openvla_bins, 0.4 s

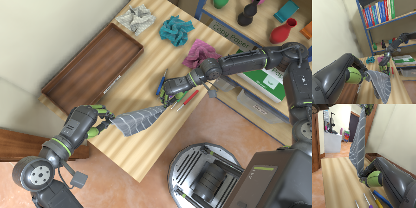R 42 1 865, -34 64 69, -92 -7 -38, 0, tips 14 40 125, 20 50 125, 4 47 126, -13 47 122, -28 49 109. L -133 44 600, 44 -2 90, -22 97 13, 0, tips 15 -43 123, 20 -55 125, 5 -49 124, -13 -47 122, -28 -50 109. Base. Camera 933, 1 -25 -97

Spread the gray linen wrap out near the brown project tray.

129 128 129 128 128 128 1 127 112 132 129 142 131 127 139 129 128 134 128 128 135 128 128 128 128 128 128 128 0 128 128 128 128 128 128 128 128 128 128 128 128 128 128 128 128 128 128
